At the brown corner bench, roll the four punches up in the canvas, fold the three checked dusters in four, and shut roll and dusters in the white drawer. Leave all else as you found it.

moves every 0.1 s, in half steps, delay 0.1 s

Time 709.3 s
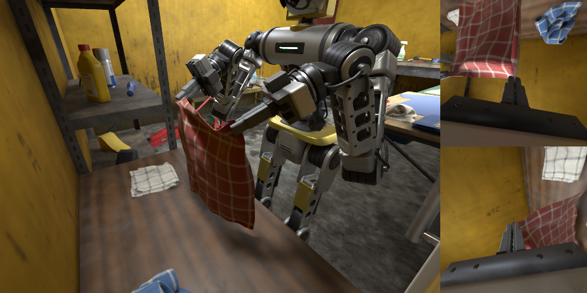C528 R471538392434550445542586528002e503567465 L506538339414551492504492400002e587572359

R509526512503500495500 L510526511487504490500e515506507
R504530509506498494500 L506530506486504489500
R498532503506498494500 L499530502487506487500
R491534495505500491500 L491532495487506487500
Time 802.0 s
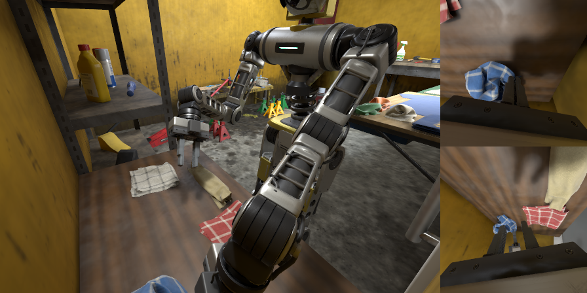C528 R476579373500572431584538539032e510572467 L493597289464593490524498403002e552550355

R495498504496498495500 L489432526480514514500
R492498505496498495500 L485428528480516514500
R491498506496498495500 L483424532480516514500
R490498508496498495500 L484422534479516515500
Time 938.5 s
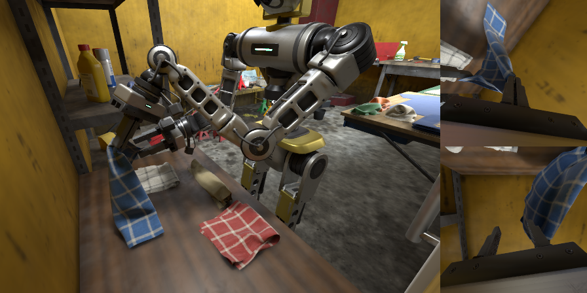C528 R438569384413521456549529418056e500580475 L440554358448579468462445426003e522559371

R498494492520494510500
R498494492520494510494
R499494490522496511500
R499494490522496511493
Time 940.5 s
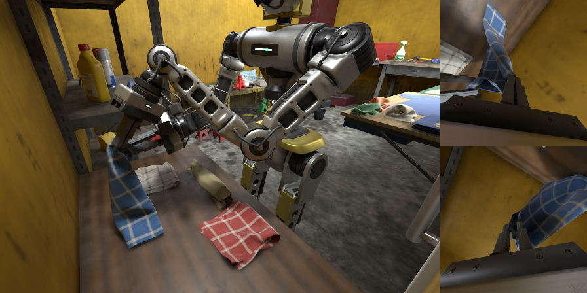C528 R437566378413521455547565440016e491577471 L440554358448579468462445426003e522559371

R501502494
R500504496500500500495
R499502495
R500502496
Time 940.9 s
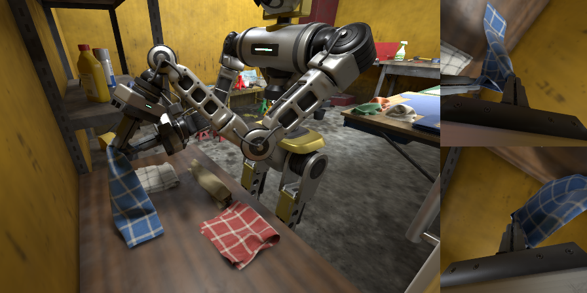C528 R437567377413521455547565440003e491577469 L440554358448579468462445426003e522559371

hold
R501502498
R500500500500500500490
R500500500
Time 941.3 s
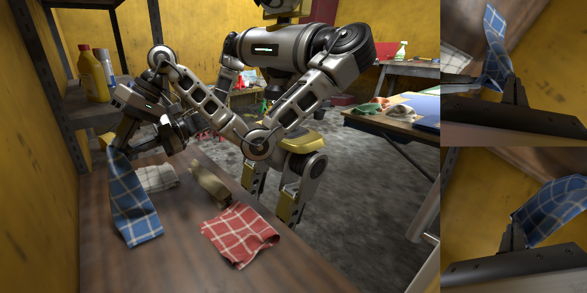C528 R437567376413521455547565440003e491577469 L440554358448579468462445426003e522559371

hold
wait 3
R498500499 L498500499 B499500500
R495500497 L493500496 B497500500
R490500494 L490500494 B494500500
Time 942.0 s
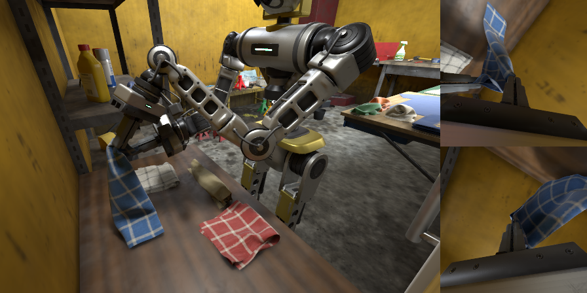C528 R437568376413521455547565440003e492577469 L440555358448579468462445426003e522559371

R485500491 L486498492 B491500500
R481500489 L483498490 B489500500
R480498488 L480498488 B488500500
R478498486 L476500485 B486500500
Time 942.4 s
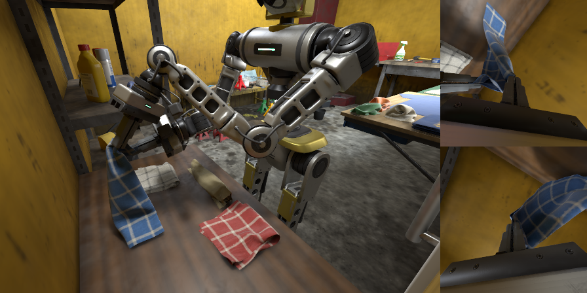C528 R437568376413521455547565440003e494576469 L440554358448579468462445426003e524556372

R476500485 L474500484 B486500500
R476500485 L478500486 B486500500
R478500486 L478500486 B486500500
R480500488 L480500488 B488500500
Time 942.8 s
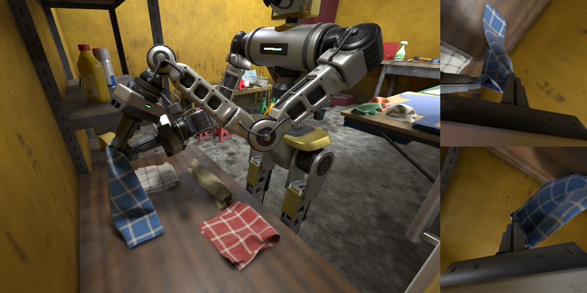C528 R437568376413521455547565440003e497575469 L440555358448579468461445426003e527553374

R483500490 L483498490 B490500500
R486500492 L486500492 B492500500
R491500495 L491502495 B495500500
R497500498 L496500500 B498500500
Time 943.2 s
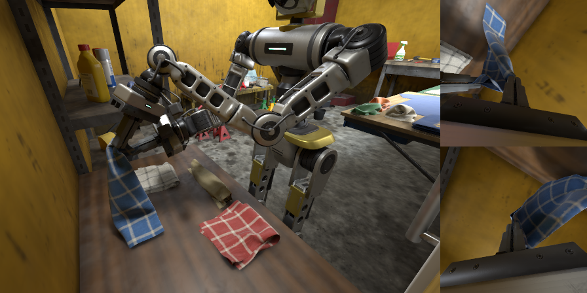C528 R437567376413521455547565440003e498574469 L440554358448579468462445426003e528551375

hold
L498500499
hold
hold
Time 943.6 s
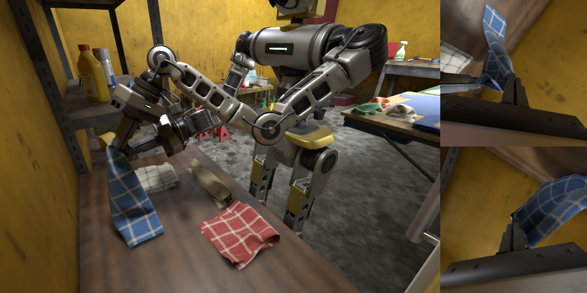C528 R437567376413521455547565440003e498573469 L440554358448579468462445426003e528551375

R500500500 L500500500
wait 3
Re514506497
Re530512490
Re536512487
hold
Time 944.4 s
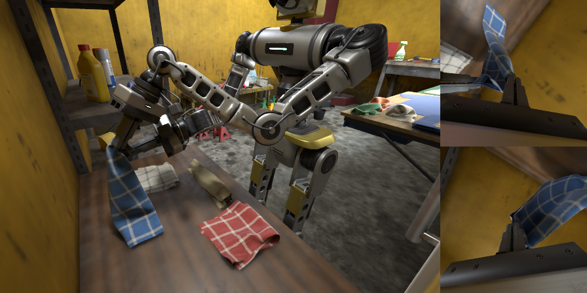C528 R437567376413521455547565441003e503575468 L440555358448579468462445426003e528551375

hold
hold
R500500500504496500500 L501498498498502499500
R501496498508490502500 L503496495496506500500
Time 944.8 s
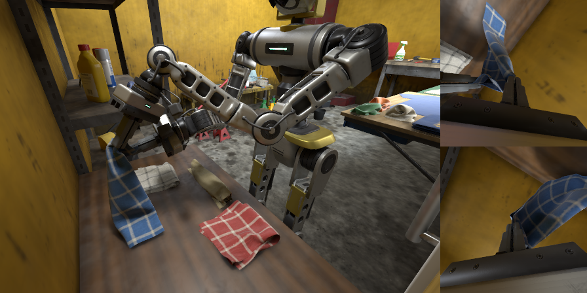C528 R437567376413521455547565440003e504575467 L440554358448579468462445426003e528551375

R503492495511486502500 L507494493495508501500
R503492495512482503500 L509492489493510500500
R504488493515480502500 L510492487491512499500
R504488493517480503500 L511492490492512502500
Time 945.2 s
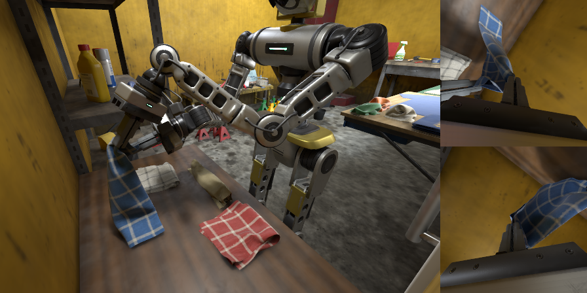C528 R438566375418524447552571453003e498574471 L441553356446578467456441432003e530552372

R504486493517480503500 L512490491492512502500
R504484493515478502500 L513490489491512499500
R504484493515478502500 L512488491491512499500
R504484493515480502500 L514488492491512499500
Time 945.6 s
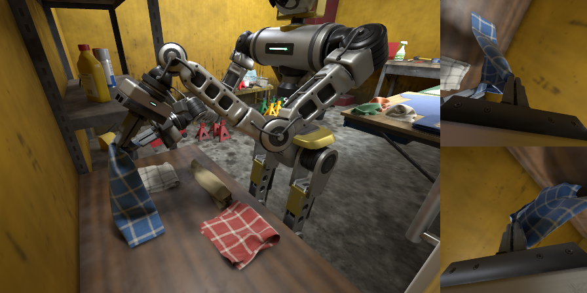C528 R439563374426529439556577468003e493571474 L444551354443575468452437439003e532553370

R504482493517480503500 L514488492493512500500
R507480493517480503500 L515490490492512502500
R507480493515480502500 L515490491490510501500
R507482493515480502500 L516488493490508501500
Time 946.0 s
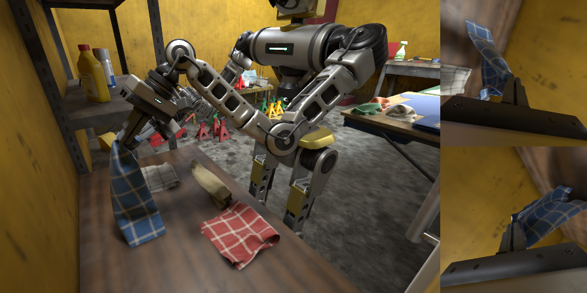C528 R440559372435535433557581486003e484566476 L447548352439573468447433448003e535555367

R507478493516480500500 L517486492489506503500
R507476493514480499500 L518486490488504504500
R507480493512484500500 L516488493491502504500
R505486496509490501500 L511490497492500502500
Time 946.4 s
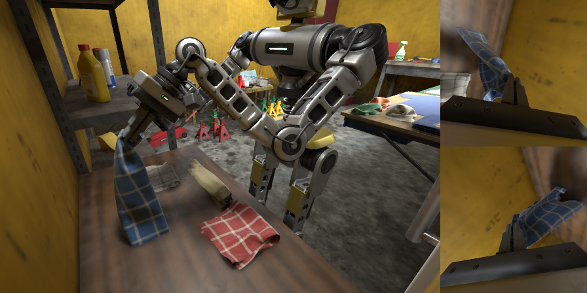C528 R441554370445542428557582504003e477560476 L450546350436569465446428457003e538557364

R503492499505494499500 L505496499
L503500499
hold
hold
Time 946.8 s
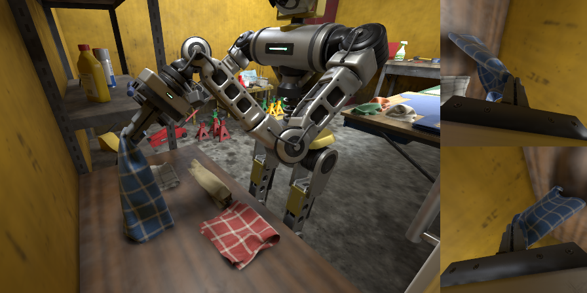C528 R442552370449546427557581511003e474557476 L452544350436567463446426459003e539557363

L500498500
hold
R499500497
L498498499
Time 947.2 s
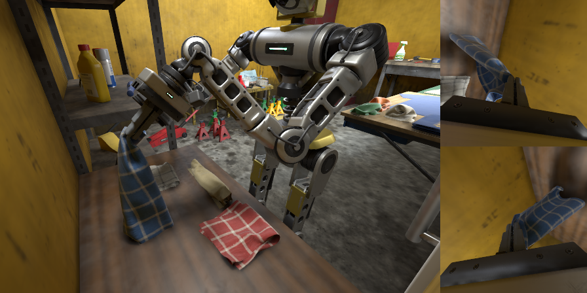C528 R442552370449545427557581511003e474557476 L452544350436567463446426459003e539557363

hold
hold
hold
hold
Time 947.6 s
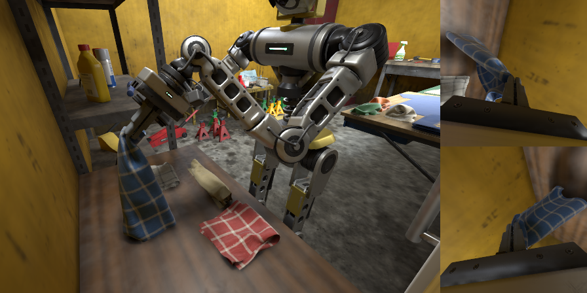C528 R442552370449545427557581511003e474557476 L452544350436567463446426459003e539557363

hold
hold
hold
hold
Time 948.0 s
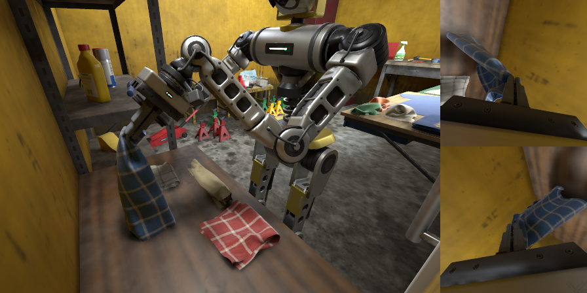C528 R442552370449545427557581511003e474557476 L452544350436567463446426459003e539557363

hold
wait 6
Re518518490
Re537534478
Re547538473
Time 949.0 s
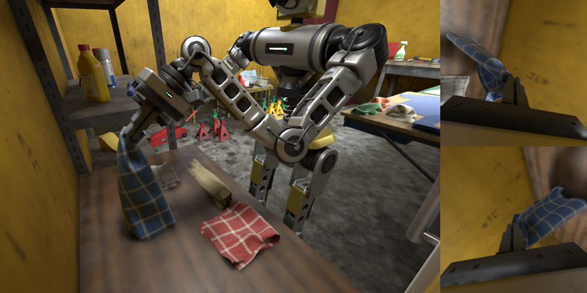C528 R442552370449545427557581511003e476558475 L452544350436567463446426459003e539557363

Re548536471
Re543528472
hold
hold
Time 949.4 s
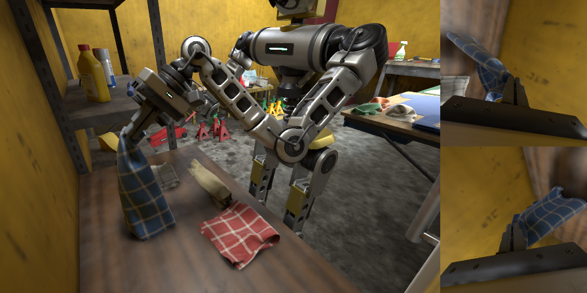C528 R442552370449546427557581511003e486566469 L452544350436567463446426459003e539557363

hold
hold
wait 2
R500494500 L503498499
R500488500503498499500 L505498499497500501500
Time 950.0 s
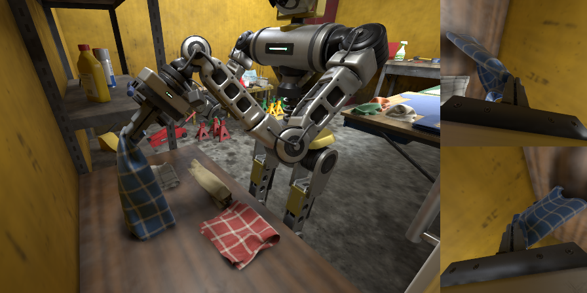C528 R442552370449546427557581511003e486566468 L452544350436567463446426459003e539557363

R503482499505498496500 L507496497
R503476499506498494500 L509494496497500501500
R503474499505498496500 L510494495496500500500
R501474498505498496500 L510494495496500500500
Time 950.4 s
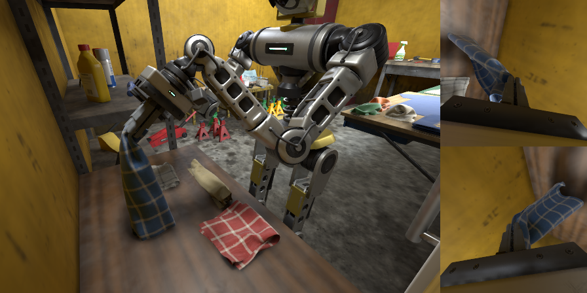C528 R442548370451549428559579514003e484564466 L454543349436566461447425461003e540557362

R501474498506498494500 L510494495496500500500
R503474499506496494500 L510494495496500500500
R503476499505496496500 L509494496
R503476499505498496500 L509494496497502501500
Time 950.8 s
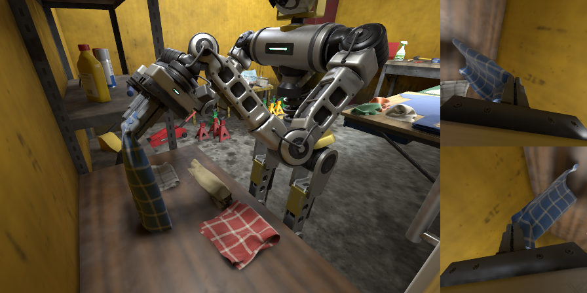C528 R443542369455554429562576519003e481559463 L456542348436565459446424463003e541558361

R503480499503498495500 L509496496496502500500
R503484499502498497500 L507496497
hold
hold
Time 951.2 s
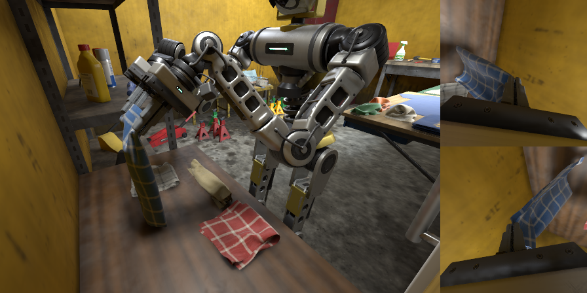C528 R443538369457557430563574521003e478556460 L458541347436564459446423465003e542558360

hold
hold
R500500500
hold
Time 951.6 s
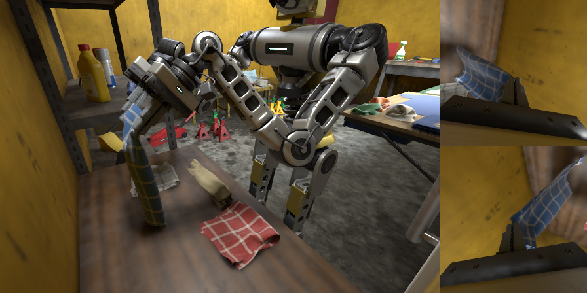C528 R443538369457557430563574521003e478556460 L458541347436564459446423465003e541558360

L500502500
hold
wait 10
R499502502502500501500 L501500498
R498504503 L502498497
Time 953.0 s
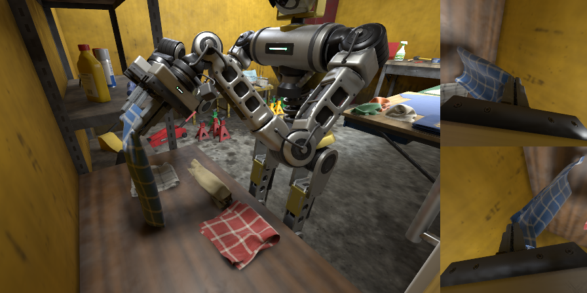C528 R443538369457557430563574521003e478556460 L458541347436564459446423465003e542558360

R497506505502502501500 L503498495
R497506505502502501500 L503498495
R498506503503502502500 L503500495500498500500
R498504503 L502500497
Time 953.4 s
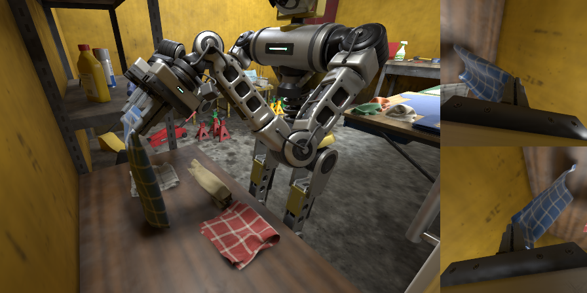C528 R443540370456557431563575522003e478556461 L458541346436564459446423465003e542558359

hold
R499502502 L501500498
hold
hold
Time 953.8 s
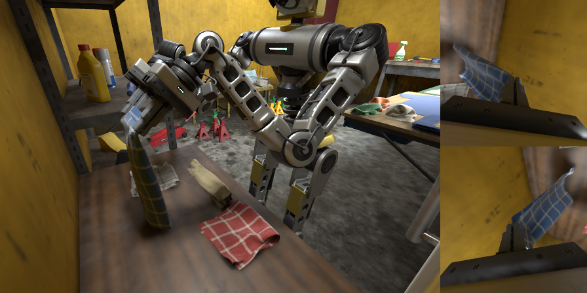C528 R443540371455557431563575522003e478556461 L458541346436564458446423465003e542558359

hold
hold
hold
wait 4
R504506505 L508506502499500502500
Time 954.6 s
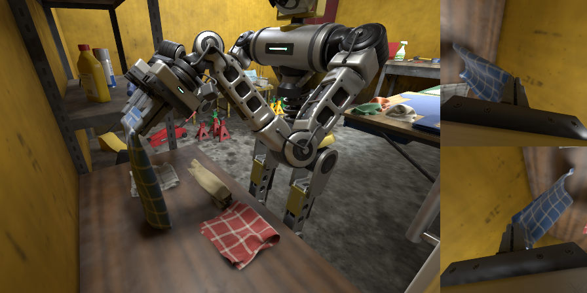C528 R443540371455557431563575522003e478556461 L458541346436564458446423465003e542558359

R511512509 L515514509
R521520515 L522520514497500501500
R528526519502502501500e520526517 L529524518
R531526521503500499500e520526517 L534526521501500498500
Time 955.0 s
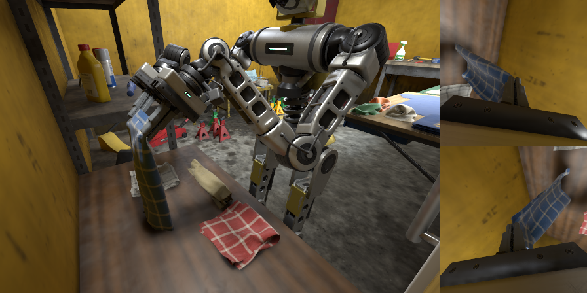C528 R447544373455557432562575522003e481560464 L463545349435563458447423466003e547562360

R533524523505500496500 L534524521503500495500
R533524523506500494500 L534524521504500493500
R533526523504498493500 L534526521504500493500
R531530521505498491500 L532530520505500491500
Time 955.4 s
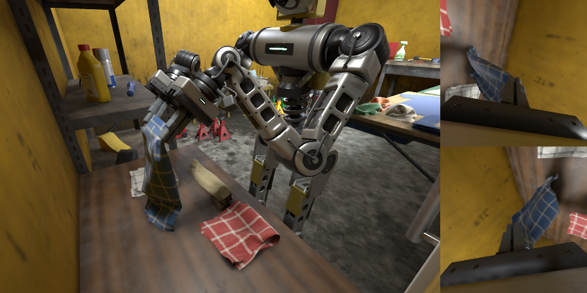C528 R454550378458561433565572525003e484564468 L471550354437567460444426464003e552567362

R530532520508498491500 L531532519505500489500
R530534520508498491500 L531534519506498490500
R528534519508498491500 L529534518506498490500
R523528516507498493500 L522528514505500491500
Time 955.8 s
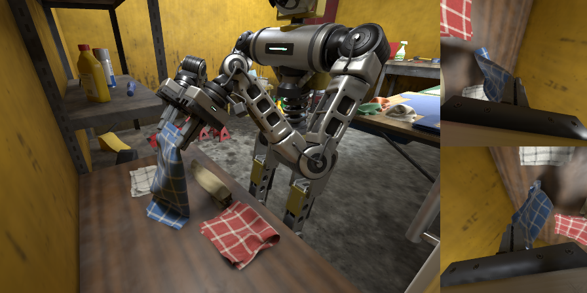C528 R461557382463567436569566529003e487568472 L477557358443573463439432460003e556570364

R514522511504500493500 L515520509503500495500e512510512
R507512504502500497500 L507512504502500497500
L502504501
hold
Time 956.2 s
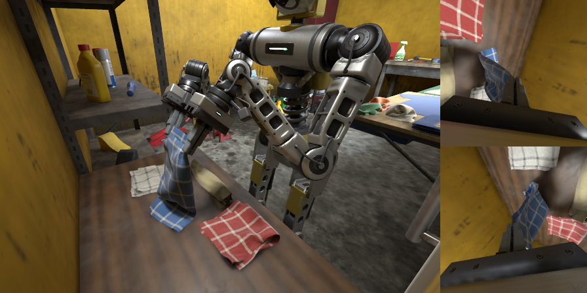C528 R463560384465569437571564531003e488569473 L479560359445575464437434459003e557571365

R499500502
hold
hold
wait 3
R493494496 L496494495499500502500
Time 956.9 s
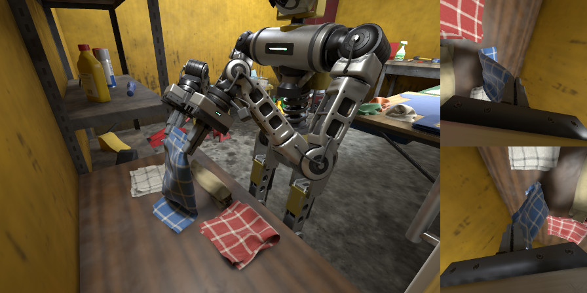C528 R463560384465569437571564531003e488569473 L479560359445575464437434459003e557571365

R485486493499502502500 L488486493498500503500
R478478489497502505500 L478478486496500502500
R473474486496502507500 L473472483495500504500
R470472484494502506500 L470470484496500507500
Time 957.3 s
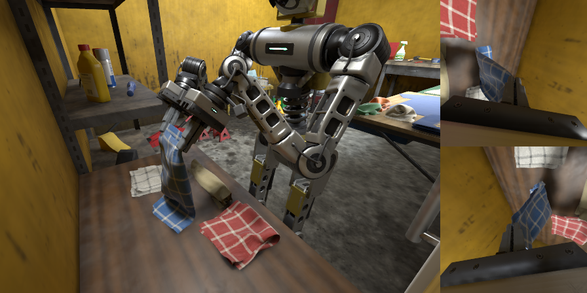C528 R460556382463567436569566529003e487567471 L475557357443573463438432460003e555570364

R468474483495500504500 L470472484496500507500
R468476483497500505500 L469472481497500505500
R467476482496502507500 L468472480497500505500
R467476482496502507500 L468476480496500507500
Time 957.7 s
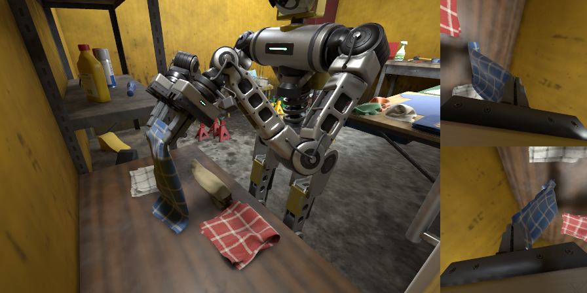C528 R453551378460564434567569527003e483564468 L469551354440570461441429462003e550566363

R468478480496502507500 L468478480496500507500
R468482480496502507500 L469478479496500507500
R468484480494502506500 L469480479496500507500
R468484480494502506500e498490485 L468482480496500507500
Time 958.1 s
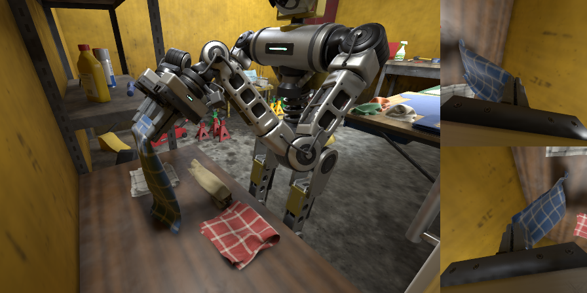C528 R445546373456559432564574523003e480560465 L461545349436565459445424464003e545561360

R468484480496502507500 L468482480496500507500
R466484479496502507500 L467482477494500506500
R464486478496502507500 L465482476494500506500
R464488478496502507500 L465484476496500507500
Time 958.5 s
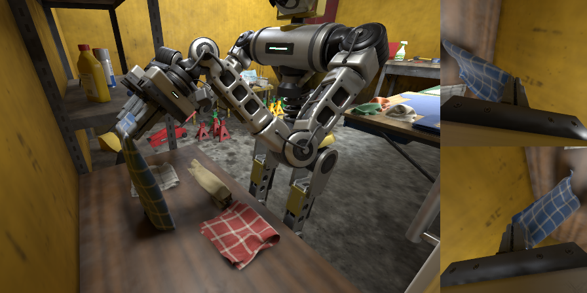C528 R438543369453555431561577520003e479557462 L454542344434562457448421467003e542558359

R464488478496502507500 L465484476496500507500
R464488478496502507500 L465486476495500509500
R465492481494502506500 L465488476495500509500
R470494484 L472492481497500505500
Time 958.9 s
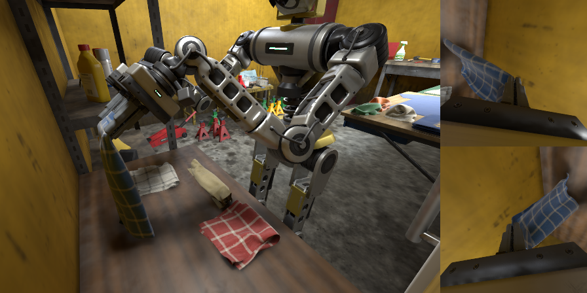C528 R430540363450550430557580516003e477553458 L445539339431556455453417470003e539554358

R478496489498500503500 L481492486498500503500
R490498494 L491496492
R497500498 L498498496499500502500
hold
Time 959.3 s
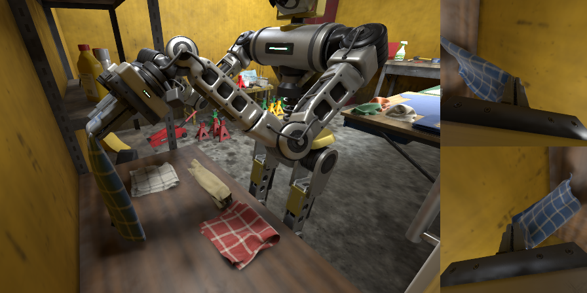C528 R427540361449549429556581516003e476552457 L443538337430555454454416470003e538552357

hold
hold
hold
hold
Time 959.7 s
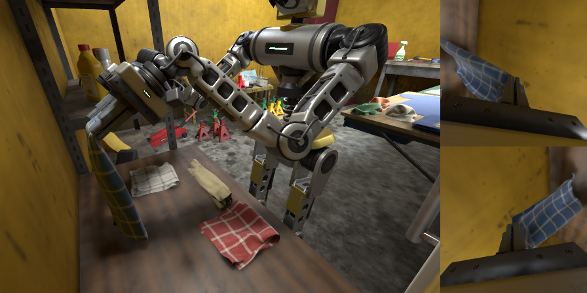C528 R427540361449549429556581516003e476552457 L443538337429554454454416470003e538552357

hold
hold
R507508507 L509510505
R516518512 L517522510501500498500
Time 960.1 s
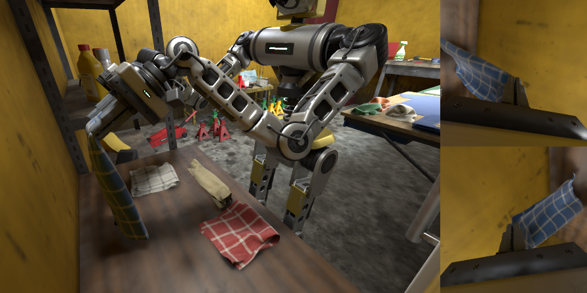C528 R427540362449549429556581516003e477552458 L443538337429554454454416470003e538553357

R528524519501502498500 L529530518e520530512
R537528525504502498500 L538532523502498497500
R543526529505500496500 L543530529503498495500
R547522531503498495500 L547524531504500493500
